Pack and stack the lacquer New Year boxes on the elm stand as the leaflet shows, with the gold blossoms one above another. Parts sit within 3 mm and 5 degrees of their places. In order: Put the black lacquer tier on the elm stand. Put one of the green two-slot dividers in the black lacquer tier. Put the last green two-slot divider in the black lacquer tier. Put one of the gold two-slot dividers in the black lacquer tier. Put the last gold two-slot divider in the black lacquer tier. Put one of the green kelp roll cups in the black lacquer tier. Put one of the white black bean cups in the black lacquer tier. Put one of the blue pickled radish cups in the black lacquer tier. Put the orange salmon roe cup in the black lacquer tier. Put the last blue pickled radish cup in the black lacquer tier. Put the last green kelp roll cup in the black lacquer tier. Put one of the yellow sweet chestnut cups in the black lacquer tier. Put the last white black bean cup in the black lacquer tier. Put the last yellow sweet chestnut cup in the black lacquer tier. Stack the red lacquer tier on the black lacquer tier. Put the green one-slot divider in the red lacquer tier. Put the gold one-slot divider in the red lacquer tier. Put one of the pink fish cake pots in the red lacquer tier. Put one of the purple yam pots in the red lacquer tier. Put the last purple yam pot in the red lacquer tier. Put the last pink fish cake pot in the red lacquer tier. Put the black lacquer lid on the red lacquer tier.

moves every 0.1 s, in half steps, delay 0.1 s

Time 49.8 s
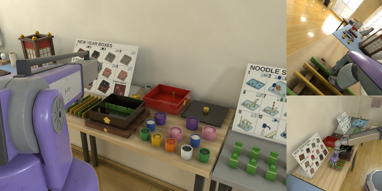C527 R415648521501600500409500541002t515537623i521554621m504554624r487553619l472556607e442592489

Rt502516494i499498499
Rt501514495i499497499
Ri500496499m500495498r501496499
Rt501512495i500496499r501495498
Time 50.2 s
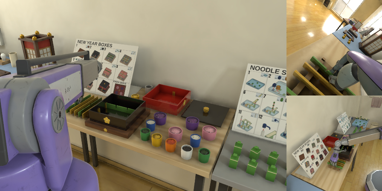C527 R415649521501600500409500541000t515539622i521555621m504553624r487551620l472551606e442592489

R501488498
R501472498
R504452495500502500500
R508432493500508500500
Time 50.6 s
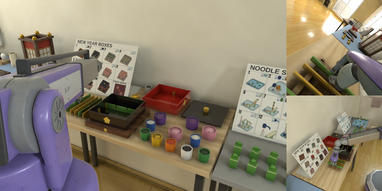C527 R415646521501600500409500541000t515539622i521554621m504553624r487551620l472550606e442590488

R517424488500516500500
R524434480500524500500i500495499r500499500
R533448475500530500500
R536462473500534500500
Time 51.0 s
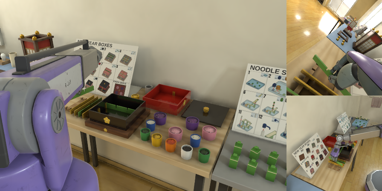C527 R418633519501600500414501550000t516539622i521555621m504552624r487548619l472550606e444578483

R539472472500536500500
R540482470500538500500
R540486470500538500500
R537490471500536500500
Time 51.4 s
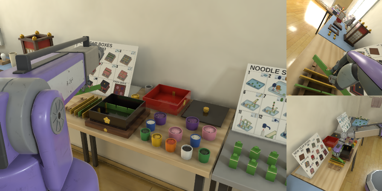C527 R424627514500600500427500568000t516539622i521555621m504552624r487549620l472550606e447573472

R539492472500536500500t500512496r501498499
R539494472501538498500
R540496470501538498500
R540496470501536498500
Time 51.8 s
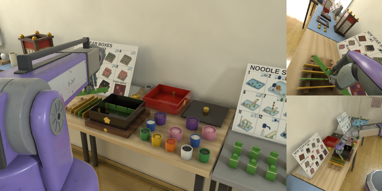C527 R432626509500600499447500585000t516539622i521555621m504552624r487549619l472550606e450571461

R540498470500536500500
R539498472500538500500
R537500471501538498500
R537500471501536498500
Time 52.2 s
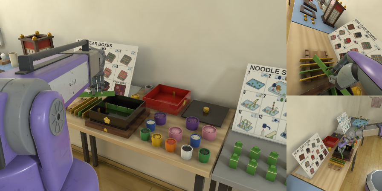C527 R442626502500600500476500597000t516539622i521555621m504552624r488548619l472550606e451571451

R539500472500536500500
R539500472500538500500
R539502472499538497500
R539502472499536497500
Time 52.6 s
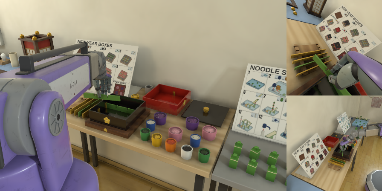C527 R449626497499600500499500600000t516539622i521555621m504552624r488548619l472550606e452571444

R539502472501536498500
R540502470500538500500
R537502471498536499500
R536504473498534499500t499512495
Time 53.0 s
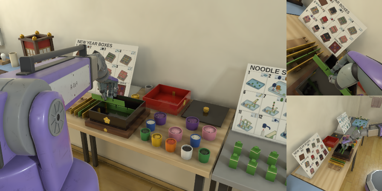C527 R458627491500600500529500596000t516539622i521555621m504552624r488548619l472550606e452572438

R532502477499530497500
R523500482501522498500
R514500489500512500500
R507500494498506499500
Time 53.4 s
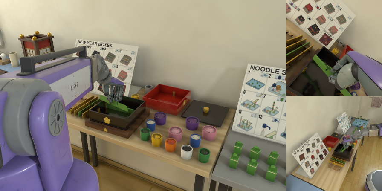C527 R464628487500600500548500587000t516539622i521555621m504552624r488548619l472550606e452572436

hold
R501498498
hold
hold
R503502499498498504500t500518492i499492498m500494497r500498499
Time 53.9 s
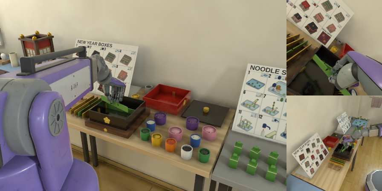C527 R465628486500600499551500586000t516539622i521555621m504552624r488548619l472550606e452572436

R504508500497496507500t501522489i499490496m501493496r500497499
R504516500496496509500t501523489
R503524499497498507500i499488496m501492496
R503530499r501497498
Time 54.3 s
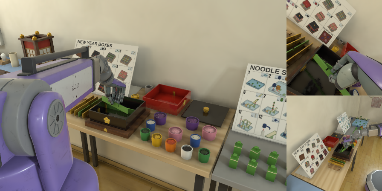C527 R465629486497600498549503587000t516540622i521556621m504552623r487548619l472550606e455573437

R503528497500496500500
R502518496500482500500
R499508497500468500500
R500502496502462501500t500522490r500499500
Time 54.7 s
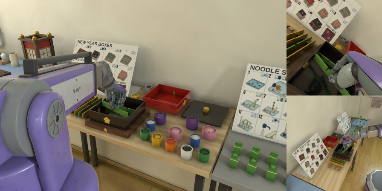C527 R465635486495600496546505588000t516541622i520556621m504552623r488547618l472550606e456578437

R499498497502466501500
R500498496500480500500
hold
Rt500522489r501497499
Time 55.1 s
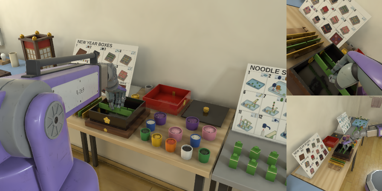C527 R465636486496600496524505597000t516540622i520555621m504552623r487548619l472550606e461578436

hold
hold
R503498499502494501500
R503500499504490502500
R502500496504492502500
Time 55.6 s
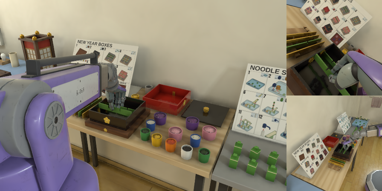C527 R465636486496600496521505598000t516540622i520555621m504551623r488547619l472550606e461578436

hold
hold
hold
R501498498502498501500
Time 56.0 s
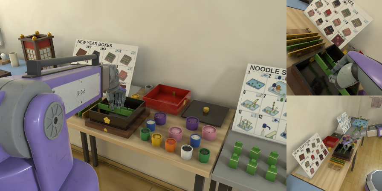C527 R465636486496600497518504598000t516540622i520555621m504551623r488547619l472550606e462579435

R501498498502496501500t499522490m501493497
R499500497
R500502496
R502504496
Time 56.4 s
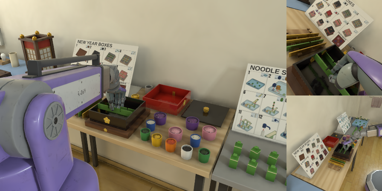C527 R465637486496600498516503599000t515540622i520555621m505552623r488547619l472550606e462579435

hold
R502502501
hold
R502500501
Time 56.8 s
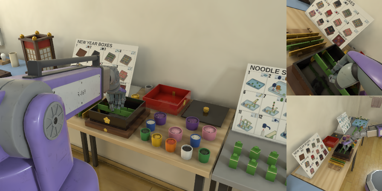C527 R465638486496600498516503599000t515540622i520555621m505552624r488547619l472550606e462580435

R502500501
R501502498
R502504496
hold
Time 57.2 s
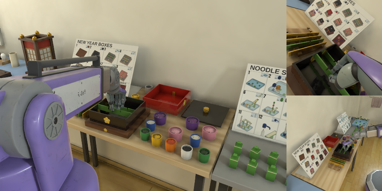C527 R465638486496600498516503599000t515540622i520555621m505551623r488547619l472550606e463580435

R501500498
hold
hold
R501506498
R501514498498500499500t498522489
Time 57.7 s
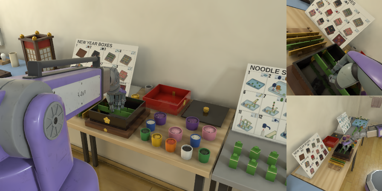C527 R465639486496600498516503599000t515540622i520555621m505551623r488547619l472550606e462581435

R501518498
R501516498
R501512498
R501508498
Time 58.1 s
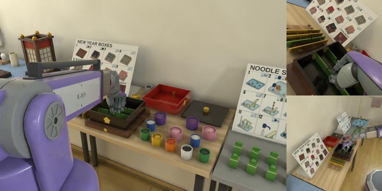C527 R465642486496600497516504599000t515540622i520555621m505552624r488547619l472550606e462584436

R501504498
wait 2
Rt499512495i500494498m500496498r500499500
Rt500499500i500499500m500499500r500499500
Ri500501500m500501500r500501500l500501500
Rr500502500
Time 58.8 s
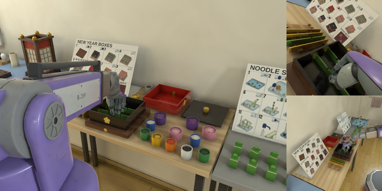C527 R465643486496600497516504599000t515539622i520556621m504552624r488547619l472550606e462585436

Rt500500499i500501500m500501499l500502500
Rt500499500i500501501m500502500r500502500l500502501
Rt499496500i500505501m500506500r500505500l499505501
Rt499493500i500509502m500509500r500510500l500510501
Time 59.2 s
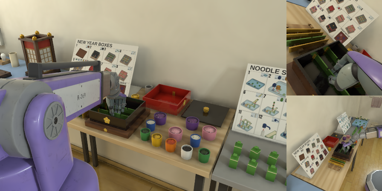C527 R465644486496600497516504599003t516537622i520557622m505553623r488549619l472552606e462585436

Rt499496499i501506501
Ri501502500r500507500l501504500
Ri501498500r500505500l501502500
Ri500498500l500503500
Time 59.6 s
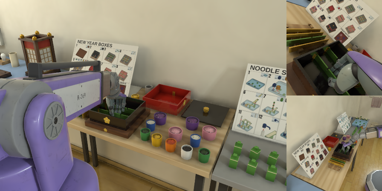C527 R465644486496600497516504599016t515533622i521564623m505562623r488559619l472561608e462585436

R501488498
R501472498i500499500
R497454501500498500500
R493440506501492498500
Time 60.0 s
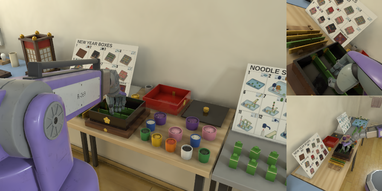C527 R465640486496600497516504599015t515533621i521562623m504562623r488562619l472564608e462583436

R482440511501482498500
R471452520500474500500
R461468528502468501500
R457482531502464501500
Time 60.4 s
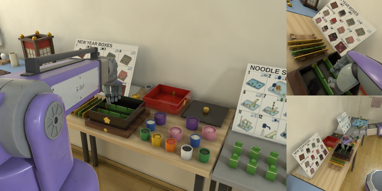C527 R461630488498600496505504600015t515533621i521562623m505562623r488562619l472564608e461574438

R456490530502462501500
R456494530502460501500
R457500531502462501500
R457502531502462501500
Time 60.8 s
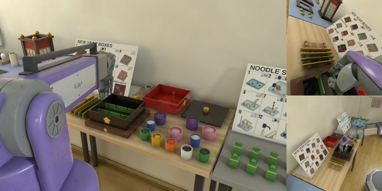C527 R450628496499600497475503597015t515533621i521562623m505562623r488562619l472564608e459572446

R456506530502460501500
R456506530502460501500
R456508530502462501500
R457508531502462501500
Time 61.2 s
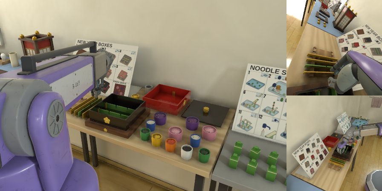C527 R441629503500600498449502586015t515533621i521562623m505562623r488562619l472564608e457574456

R456510530502462501500
R456512530502462501500
R456514530502462501500
R457516531502462501500
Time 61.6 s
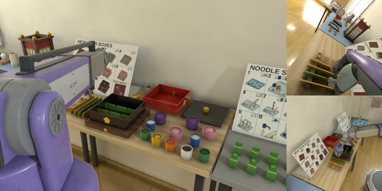C527 R432632510501600499427502568015t515533621i521562623m505562623r488562619l472564608e453576468

R458520529501464503500
R459526528501466503500
R468530523502472501500
R478530514502480501500
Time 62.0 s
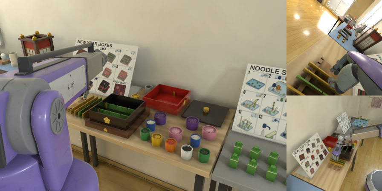C527 R424636516500600499413501550015t515533621i521562623m505562623r488562619l472564608e449581480

R489522506
R496512500500496500500
hold
R501498498
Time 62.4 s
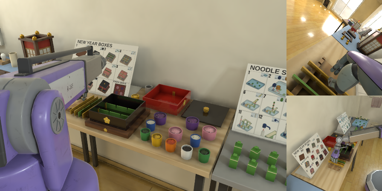C527 R420642518500600500409500541015t515533621i521562623m505562623r488562619l472564608e447585485

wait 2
R501512498t500501501m499499500
R501526498
R503530499
R503526499
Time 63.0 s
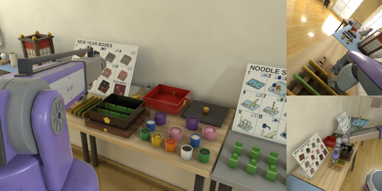C527 R420645518501600500409501541014t515533622i521562623m504562623r488562619l472564608e447588485

R501516498
hold
hold
hold
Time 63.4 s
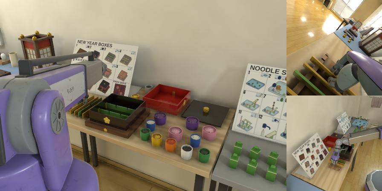C527 R421649518500600500409501541013t515534622i521562623m504561623r488562619l472564608e447592486

hold
hold
R501496498
hold
hold
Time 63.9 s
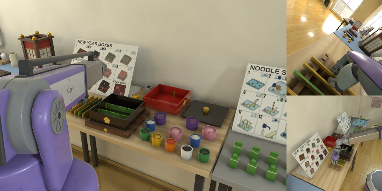C527 R420648518501600500409500541013t515534622i521562623m504561623r488562619l472564608e447592486

hold
Rt500504499i500496499m500495499r500497500l500495500
Rt500506500i500495499m500494500r500495500l500493500
Rm500494500r500495500l500493499
Rt500504500i501500500m500495500r500495500l500493499
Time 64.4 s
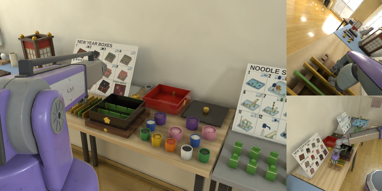C527 R420648518501600500409500541009t515535622i521560622m503559623r488561619l472562608e447591486

Rt500505500i500499500m500495500r500495500
Rt500500499i500496499m501499500r500495500l500498500
Ri500495499l500499500
Ri500495499
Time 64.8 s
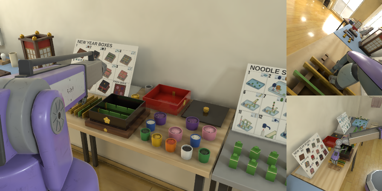C527 R420648518501600500409500541002t515539623i521557622m503554624r488554620l472554607e447591486

Rt501507498i499500500m500496499r500496500l500497499
Rt501513496i499499499m500495498
Rt502516495i500497499m500495498r500498499
Rt502514495r500496498
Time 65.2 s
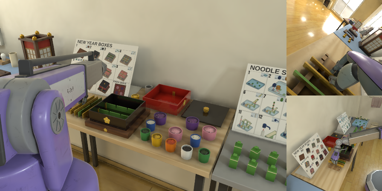C527 R420648518501600500409500541001t515539622i521555621m504553624r487551620l472551606e447591486

Ri500495499r501495498
Rt501512495m500494497r501496498
R499486497r501496498
R499468497
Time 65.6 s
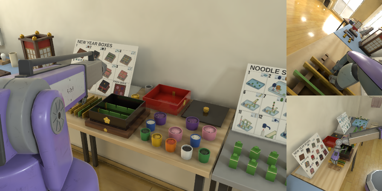C527 R420648518501600500409501541000t515540622i521555621m504554624r487552620l472551606e447591486

R504446495
R510424492
R524416485m501496498r500499500
R540424474500502500500
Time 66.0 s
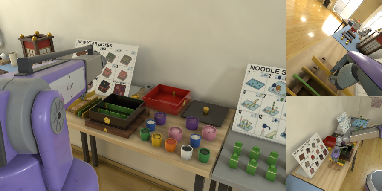C527 R421639518500600500409500541000t515539622i521555621m503552623r487550619l472551606e448583485

R563440463500506500500
R581460451500508500500
R592480441500506500500
R598494439500506500500
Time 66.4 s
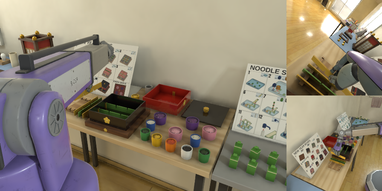C527 R433626511501600500410500544000t515539622i521555621m504553623r487550620l472551606e458572476

R599502441500508500500
R593508445498508499500
R579508450498506499500t500512495r501498499
R558506463
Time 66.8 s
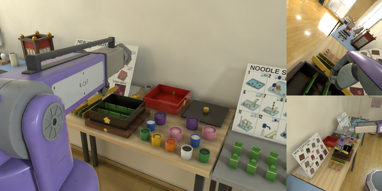C527 R451626500500600501412500548000t515539622i521555621m504553623r487550620l472551606e474572464

R537504477
R516500490
R506498496
hold
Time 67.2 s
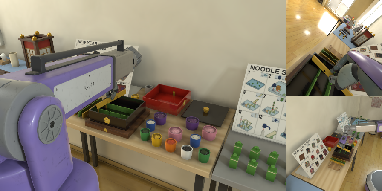C527 R462628494500600500413500550000t515539622i521555621m504553623r488550619l472551606e481573459

R501498498500502500500
hold
R499498497500500500500
hold
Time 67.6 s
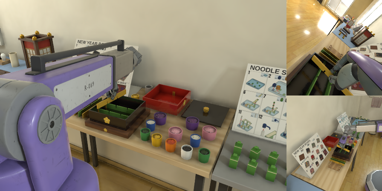C527 R462628494500600500414500551000t515539622i521555621m504553623r488550619l472551606e481573459

Rt500515494i499494498m500495498
R501502498496500498500t501522490i499490497m500493497r500498499
R500508500491500496500t501523489i499489496
R500518500491500496500
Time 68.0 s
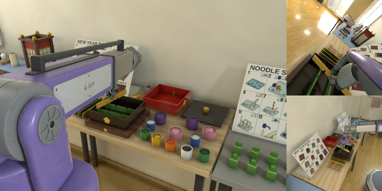C527 R462628494501600499414501550000t515540622i520556621m504553623r488549619l472551606e481573459

R500524500492500499500m501492496
R501530498
R501530498498498499500
R502520496500484500500
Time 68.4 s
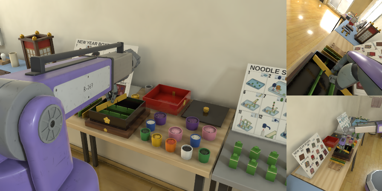C527 R461633494502600493414506550000t515541622i520556621m503552623r488549619l472551606e480577462

R502506496500470500500
R502500496500466500500
R502498496500468500500
R502498496500480500500t500521490i500488496
